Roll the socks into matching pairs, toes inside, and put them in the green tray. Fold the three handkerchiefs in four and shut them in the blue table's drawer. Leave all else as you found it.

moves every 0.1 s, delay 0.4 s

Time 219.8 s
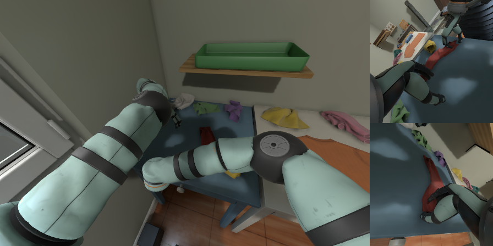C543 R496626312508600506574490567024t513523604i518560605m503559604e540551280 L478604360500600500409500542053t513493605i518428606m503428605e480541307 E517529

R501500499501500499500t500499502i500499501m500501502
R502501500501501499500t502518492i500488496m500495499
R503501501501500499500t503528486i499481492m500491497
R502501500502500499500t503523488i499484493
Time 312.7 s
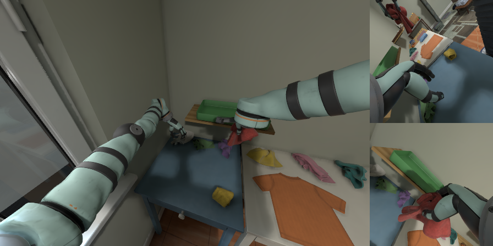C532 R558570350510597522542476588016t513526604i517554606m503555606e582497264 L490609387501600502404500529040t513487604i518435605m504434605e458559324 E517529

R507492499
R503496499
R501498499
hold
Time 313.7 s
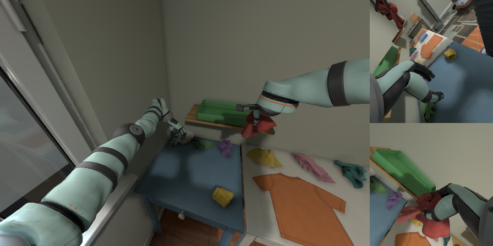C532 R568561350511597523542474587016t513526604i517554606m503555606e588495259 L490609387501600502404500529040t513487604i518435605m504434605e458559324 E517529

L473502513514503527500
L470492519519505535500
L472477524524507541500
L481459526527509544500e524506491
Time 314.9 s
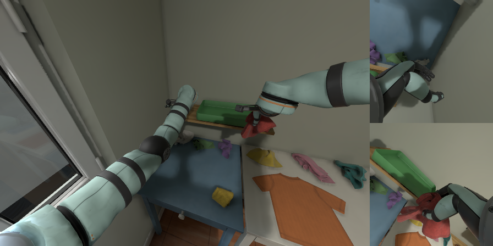C532 R568562351511597523542474587016t513526604i517554606m503555606e587496259 L479575409428511569481402496040t513487604i518435605m504434605e478567318 E517529

hold
hold
hold
L500498498
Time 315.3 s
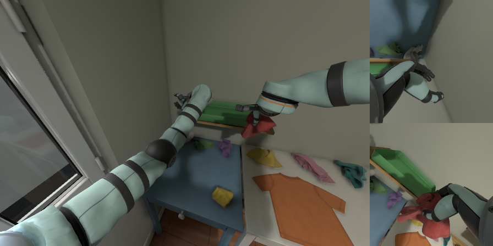C532 R568561351511597523542474587016t513526604i517554606m503555606e587496259 L489561408435485575500402480040t513487604i518435605m504434605e482569315 E517529

hold
L498497499501500501500
L496494501503501503500
L493489504505503506500
L491484508508504510500
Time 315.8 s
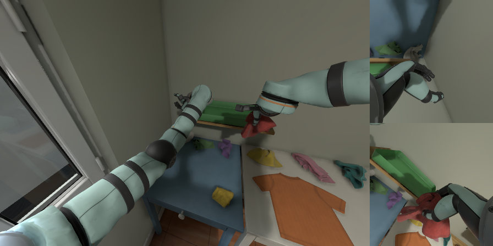C532 R568561351511597523542474587016t513526604i517554606m503555606e587496259 L489561408435484575500402480040t513487604i518435605m504434605e483569315 E517529

L489478510512506514500e494510501
L490473510514508519500e493515499
L492469508516508523500e490516500
L495465506518509527500e487518500
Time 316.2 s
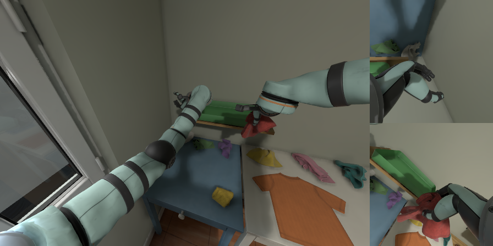C532 R568561351511597523542474587016t513526604i517554606m503555606e587496259 L487558410439476575506404474040t513487604i518435605m504434605e481570316 E517529

L500462502519511531500e485521499
L507463495520512535500e483523498
L516467488520512540500e480525496
L525474481520512543500e479526495
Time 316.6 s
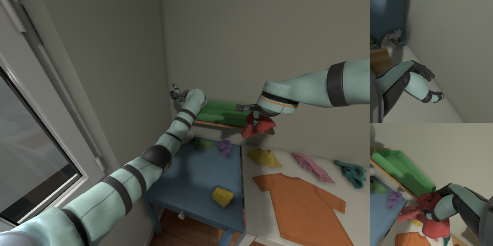C532 R568561351511597523542474587016t513526604i517554606m503555606e587496259 L485547414456449574526414456040t513487604i518435605m504434605e478575316 E517529

L533485475519512546500e477527494
L539500470517512549500e475526492
L542516466516511552500e473526490
L541532463514510554500
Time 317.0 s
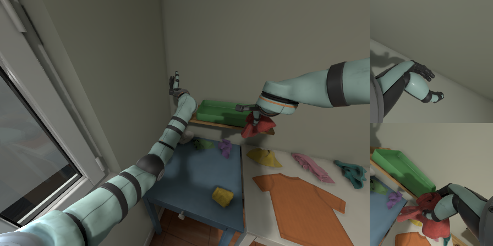C532 R568562351511597523542474587016t513526604i517554606m503555606e587496259 L491529412511417555554458427040t513487604i518435605m504434605e469588314 E517529

L537548462511509555500
L530560462509508555500e469522487
L519570464507507555500e467519487
L506577467505506554500e469517486
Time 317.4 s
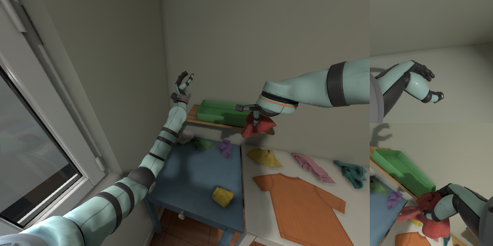C532 R568562351511597523542474587016t513526604i517554606m503555606e587496259 L511533399575441530549518415040t513487604i518435605m504434605e460600309 E517529

L493579470503505551500e472515485
L481578473502503549500e475514485
L472572475501502547500e478512485
L465563478500501543500e481510486
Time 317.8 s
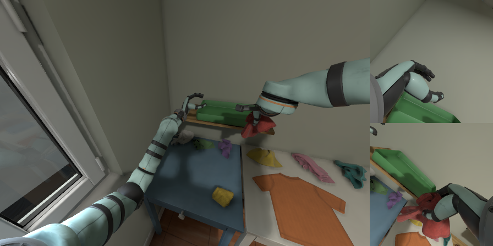C532 R568561351511597523542474587016t513526604i517554606m503555606e587496259 L523564384598513518509553416040t513487604i518435605m504434605e449610301 E517529

L461552480499500539500e483507488
L460542482499499534500e485506489
L463533484499499529500e488505490
L468525486498499524500e491503493
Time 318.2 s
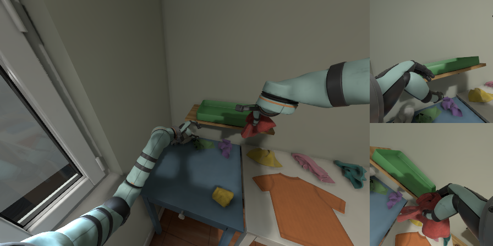C532 R568561351511597523542474587016t513526604i517554606m503555606e588496260 L513600373566573517469547417040t513487604i518435605m504434605e440617293 E517529

L473517489498498519500e494502495
L481510492499499514500e496501497
L489505495499499508500e498500499
hold
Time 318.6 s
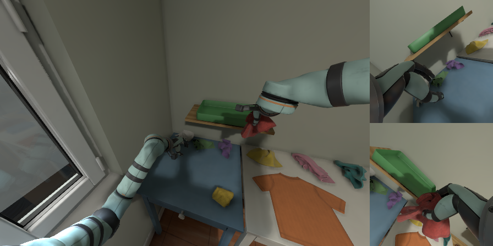C532 R568561351511597523542474587016t513526604i517554606m503555606e588496260 L495618366526595516453527416040t513487604i518435605m504434605e434620288 E517529

L499499499500500501500
L500498499
hold
hold
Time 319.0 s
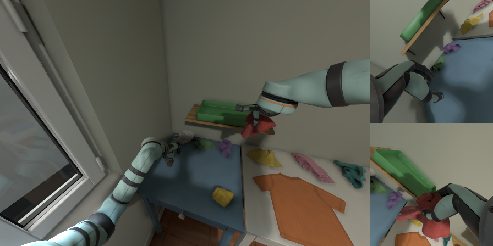C532 R568561351511597523542474587016t513526604i517554606m503555606e588496260 L488623363510598515451518415040t513487604i518435605m504434605e432620287 E517529

Le511504497
Le521508493
Le521507493
hold
hold
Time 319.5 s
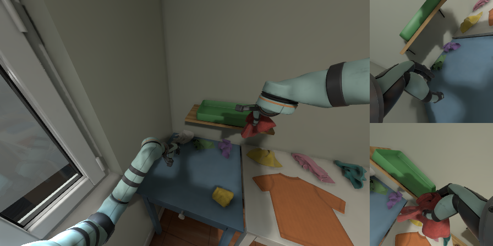C532 R568562351511597523542474587016t513526604i517554606m503555606e588496260 L487623363509599515451517415040t513487604i518435605m504434605e434621286 E517529

hold
B501500501
B508498506
B522494514
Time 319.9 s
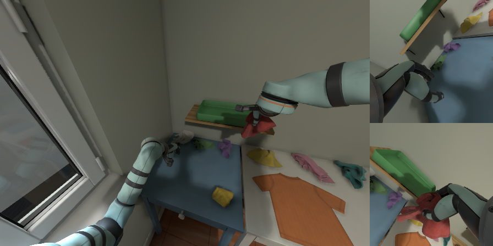C532 R568562351511597523542474587016t513526604i517554606m503555606e587496260 L487623363509599515451517415040t513487604i518435605m504434605e439623285 E517529

B536491522
B544489528
B547489530
B544489528
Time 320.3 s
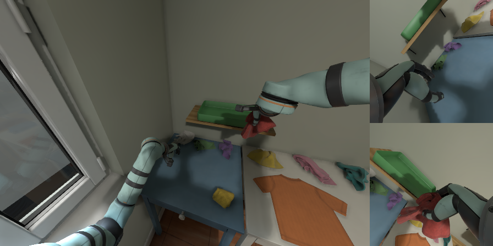C532 R568561352511596524542474587016t513526604i517554606m503555606e588496260 L488622364509598515451518415040t513487604i518435605m504434605e440623286 E517529

B534491522
B520495513
hold
hold
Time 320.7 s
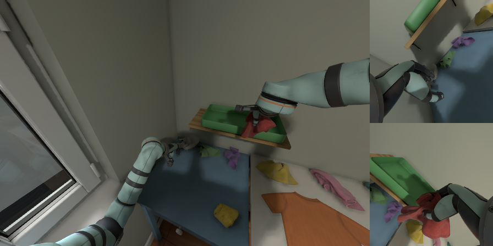C533 R568563351510597523542475587016t513526604i517554606m503555606e586496258 L487624363508599514451516415040t513487604i518435605m504434605e438622283 E517529

hold
hold
hold
hold
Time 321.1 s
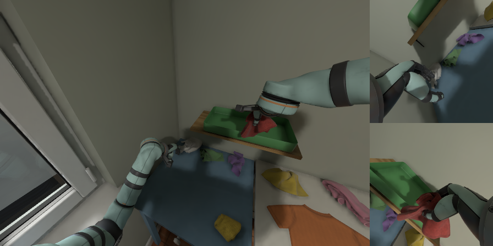C532 R568561350511596524542474587016t513526604i517554606m503555606e588495258 L487622362509598515451518415040t513487604i518435605m504434605e439623284 E517529

hold
hold
L499497496
hold
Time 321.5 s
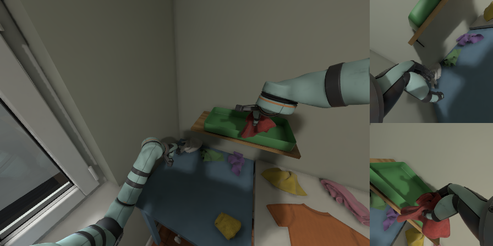C532 R568562351511597523542475587016t513526604i517554606m503555606e587496260 L487623363509599515451517415040t513487604i518435605m504434605e439623284 E517529

hold
hold
hold
hold
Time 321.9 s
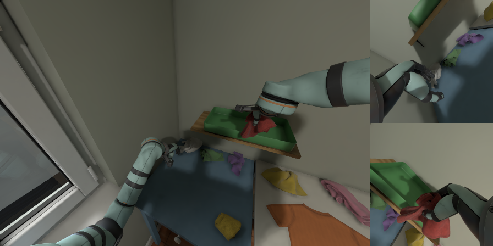C532 R568561351511597524542474587016t513526604i517554606m503555606e588496260 L487623363509598515451517415040t513487604i518435605m504434605e440623285 E517529

hold
hold
L500498499
hold
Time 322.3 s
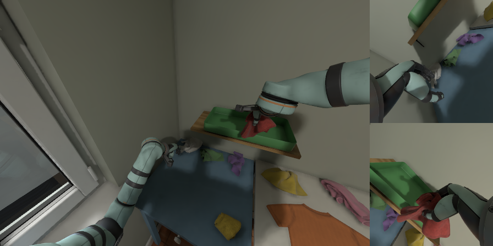C532 R568562351511597523542474587016t513526604i517554606m503555606e587496260 L487623363509599515451517415040t513487604i518435605m504434605e439623284 E517529

R501499501
R502498504501500500500
R503498509502500499500
R504498516502500498500
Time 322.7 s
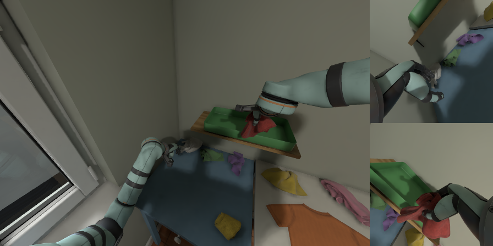C532 R568562351511597523542474587016t513526604i517554606m503555606e588496260 L487623363509599515451517415040t513487604i518435605m504434605e439623285 E517529

R506497521503500498500
R508497526504500498500
R510497528504500498500
R510497529505499498500
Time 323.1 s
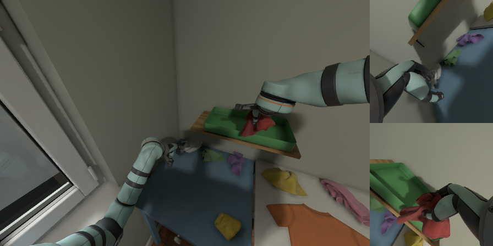C532 R569561355512596525542472587016t513526604i517554606m503555606e587497261 L487623363509599515451517415040t513487604i518435605m504434605e439623285 E517529

R510497528505499498500
R509498525504500498500
R509500524504500498500
R510503524504500499500
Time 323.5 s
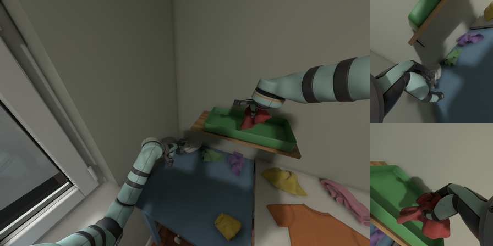C532 R573561369515594530541466585016t513526604i517554606m503555606e585503269 L487623363509599515451517415040t513487604i518435605m504434605e439623284 E517529

R511506525504500499500
R512509526504500498500
R512511526504500498500
R512512525504500498500
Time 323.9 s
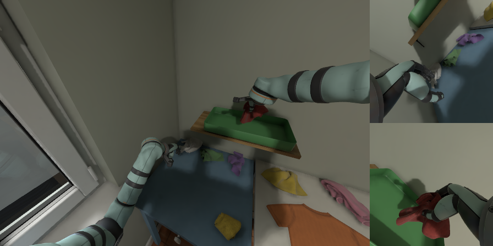C532 R578561380517592534540462583016t513526604i517554606m503555606e582511276 L487623363509599515451517415040t513487604i518435605m504434605e439623284 E517529

R511512522504500499500
R509511519504500499500
R508509515
R506506510503500499500
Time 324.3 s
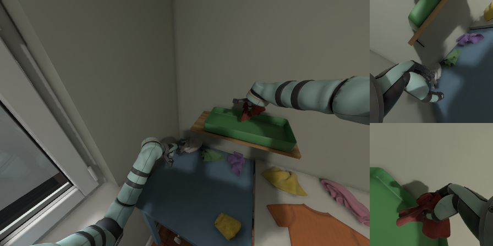C532 R582567392519590538539457582016t513526604i517554606m503554606e579524284 L487623363509599515451517415040t513487604i518435605m504434605e439623284 E517529

R504504505
hold
hold
hold
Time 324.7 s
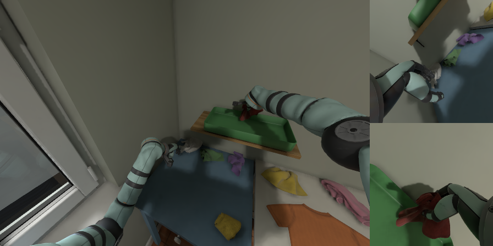C532 R586571400520589541539454580016t513526604i517554606m503554606e575535288 L487623363509599515451517415040t513487604i518435605m504434605e439623284 E517529

hold
hold
hold
R500498496
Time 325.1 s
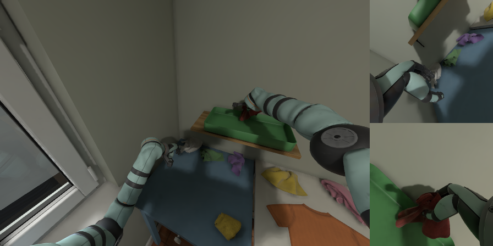C532 R586572401520588542538453580016t513526604i517554606m503554606e573539289 L487623363509599515451517415040t513487604i518435605m504434605e439623284 E517529

hold
hold
R500499496
hold
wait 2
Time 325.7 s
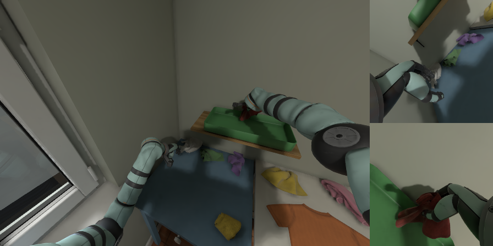C532 R586572401520588543538453579016t513526604i517554606m503554606e573539289 L487623363509599515451517415040t513487604i518435605m504434605e439623284 E517529

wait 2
R500501497
R500505497
R500508497
R500510496
R499511496
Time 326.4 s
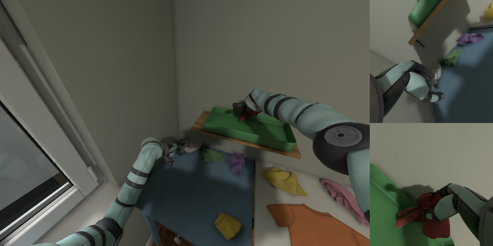C532 R586572401520588543538453579016t513526604i517554606m503554606e574538289 L487623363509599515451517415040t513487604i518435605m504434605e439623284 E517529

R499510496
R499508495
R499506493499500500500
R497504491498500501500
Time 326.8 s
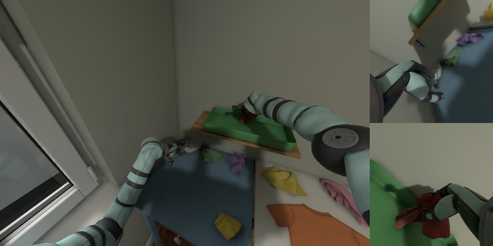C532 R586576400520588543538453579016t513526604i517554606m503554606e574540289 L487623363509599515451517415040t513487604i518435605m504434605e439623284 E517529

R496503489497500502500
R496502488497500502500
R496502488496500502500
R496502488496500502500
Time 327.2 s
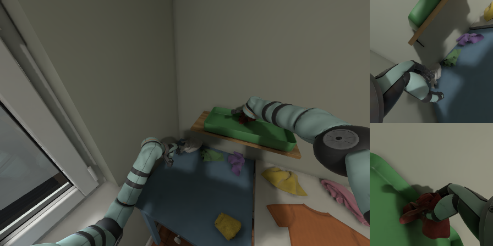C532 R585580399520589542538454580016t513526604i517554606m503554606e575539288 L487623363509599515451517415040t513487604i518435605m504434605e439623284 E517529

R495503488496500502500
R496504488495500502500
R496504489494500502500
R496504489494500503500
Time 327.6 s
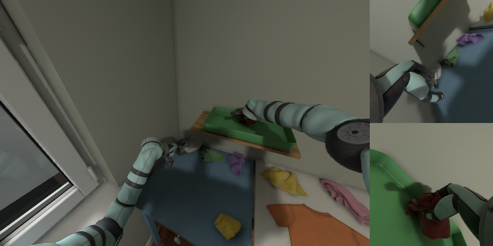C532 R583582395517591537540459582016t513526604i517554606m503554606e578534287 L487623363509599515451517415040t513487604i518435605m504434605e439623284 E517529

R496504489494500503500
R496504490493500503500
R497505492493500504500
R498505494493500504500
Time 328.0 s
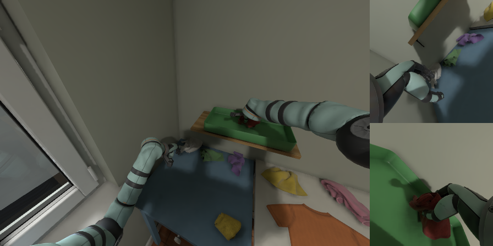C532 R581585391515594530541467585016t513526604i517554606m503554606e579532286 L487623363509599515451517415040t513487604i518435605m504434605e439623284 E517529

R500505496492500504500
R500506497491500504500
R500506498491500504500
R500505499493500504500
